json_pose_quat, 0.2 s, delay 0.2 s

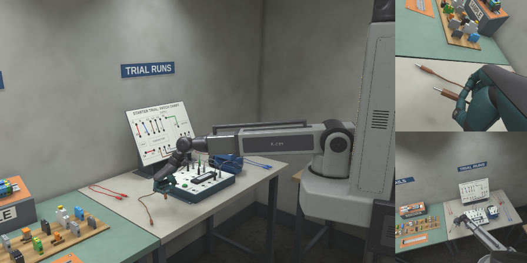R 674 177 70, -12 3 -99, 85 51 -9, 0, tips 19 41 102, 20 53 103, 6 33 76, -8 29 69, -17 31 61. Base. Camera 34 1213 667, 41 -88 -26, -91 -42 -1
{"arm": {"position": [0.674, 0.177, 0.070], "rotation": [0.059, -0.494, -0.867, 0.015], "gripper": 0.000, "thumb": [0.019, 0.041, 0.102], "index": [0.020, 0.053, 0.103], "middle": [0.006, 0.033, 0.076], "ring": [-0.008, 0.029, 0.069], "little": [-0.017, 0.031, 0.061]}, "base": [0.000, 0.000, 0.000]}

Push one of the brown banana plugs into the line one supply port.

{"arm": {"position": [0.696, 0.067, 0.095], "rotation": [-0.073, -0.616, -0.770, 0.152], "thumb": [0.018, 0.046, 0.100], "index": [0.021, 0.046, 0.098], "middle": [0.006, 0.033, 0.070], "ring": [-0.008, 0.029, 0.063], "little": [-0.016, 0.031, 0.058]}}
